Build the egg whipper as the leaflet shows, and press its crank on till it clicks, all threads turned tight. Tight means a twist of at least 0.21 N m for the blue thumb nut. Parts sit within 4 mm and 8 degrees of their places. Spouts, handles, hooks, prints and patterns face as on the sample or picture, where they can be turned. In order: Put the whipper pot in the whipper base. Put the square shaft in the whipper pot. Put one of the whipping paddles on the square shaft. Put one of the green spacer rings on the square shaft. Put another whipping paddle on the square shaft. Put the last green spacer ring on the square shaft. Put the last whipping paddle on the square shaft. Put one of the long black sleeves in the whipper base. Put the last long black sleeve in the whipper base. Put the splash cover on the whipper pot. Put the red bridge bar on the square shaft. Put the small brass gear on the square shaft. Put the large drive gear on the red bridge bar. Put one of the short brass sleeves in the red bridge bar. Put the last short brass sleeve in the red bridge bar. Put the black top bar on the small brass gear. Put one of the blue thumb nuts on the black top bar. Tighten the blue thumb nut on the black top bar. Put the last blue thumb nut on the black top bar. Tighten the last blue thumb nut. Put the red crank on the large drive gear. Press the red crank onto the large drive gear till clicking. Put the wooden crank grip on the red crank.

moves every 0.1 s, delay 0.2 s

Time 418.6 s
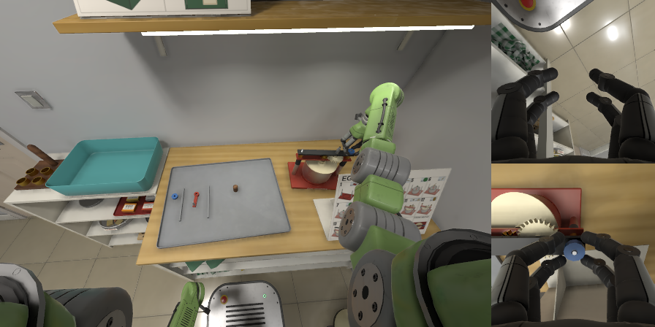C551 R616640382500600500598500520021t519482646i518518647m482518647r482482646e582589314 L433770249477597489455479413040t518528647i518472647m482472647r482528647e449647211

R499499499500439500500
R499498498500440500500
R499498498500440500500
R499499498500439500500
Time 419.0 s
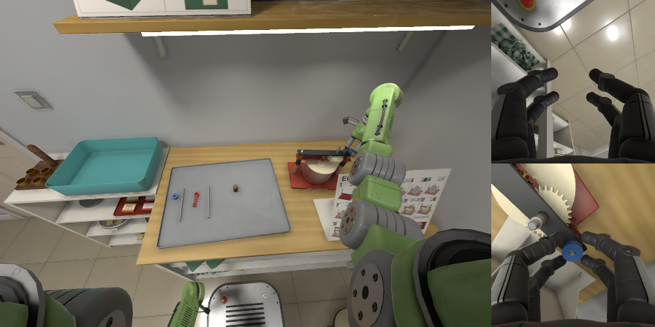C551 R616640382500600500548500588021t519482646i518518647m482518647r482482646e582592314 L433770249477597489455479413040t518528647i518472647m482472647r482528647e449647211

R499499499500439500500
R499499499500440500500
R499498499500440500500
R498499498500440500500
